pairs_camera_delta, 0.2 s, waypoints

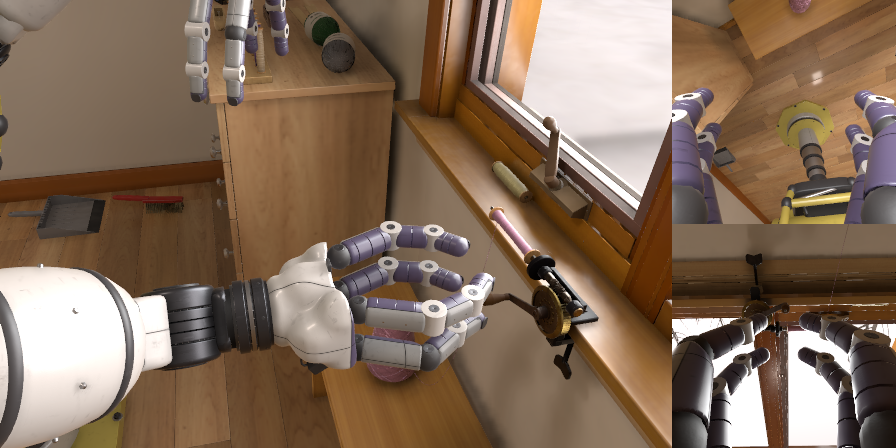R 153 74 692, 98 -12 19, -22 -56 80, 45, tips 29 -36 234, 29 35 235, -29 35 235, -29 -36 235. L -155 -269 936, -1 82 57, -22 56 -80, 202, tips 29 117 235, 29 -117 235, -29 -117 235, -29 117 235. Camera 480, 1 -82 -57

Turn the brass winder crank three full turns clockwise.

R: position x=+19 y=+1 z=+10 rotation rx=-0.1 ry=+0.0 rz=+0.3 grip=-10 thumb thumb_x=+0 thumb_y=+7 thumb_z=+0 index index_x=+0 index_y=-6 index_z=+0 middle middle_x=+0 middle_y=-6 middle_z=+0 ring ring_x=+0 ring_y=+8 ring_z=+0 | L: position x=+0 y=+0 z=+0 rotation rx=-0.1 ry=+0.0 rz=+0.0
